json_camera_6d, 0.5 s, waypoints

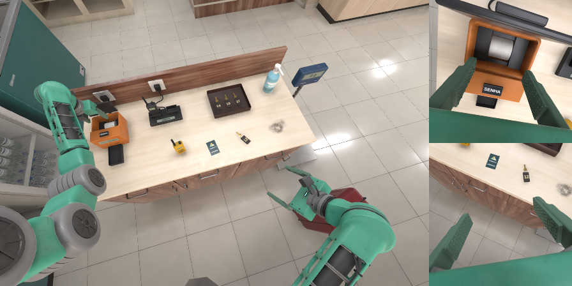R 235 139 571, -39 -18 90, 60 -79 10, 104. L -596 -123 817, -5 21 98, 96 -25 11, 76. Base. Camera 876, 0 -38 -93
{"right": {"position": [0.235, 0.139, 0.571], "rotation": [-0.696, -0.582, -0.421, 0.601, -0.793, 0.101], "gripper": 0.104}, "left": {"position": [-0.596, -0.123, 0.817], "rotation": [-0.270, -0.943, 0.194, 0.962, -0.253, 0.107], "gripper": 0.076}, "base": [0.000, 0.000, 0.000]}

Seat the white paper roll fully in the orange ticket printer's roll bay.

{"right": {"position": [0.235, 0.139, 0.571], "rotation": [-0.696, -0.582, -0.421, 0.601, -0.792, 0.101], "gripper": 0.104}, "left": {"position": [-0.586, -0.119, 0.742], "rotation": [-0.258, -0.963, 0.073, 0.963, -0.250, 0.104], "gripper": 0.104}, "base": [0.000, 0.000, 0.000]}
